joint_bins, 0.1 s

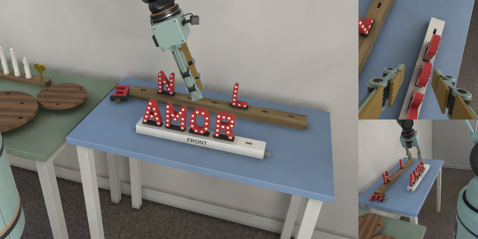R joints 34 36 126 -84 19 126, 537 -479 944, 3 -41 -91, -98 -18 5, 56. Torso joints 161. Camera -467 -734 1495, 80 25 -54, 31 -95 3

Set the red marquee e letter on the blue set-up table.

126 127 130 139 120 103 81 128
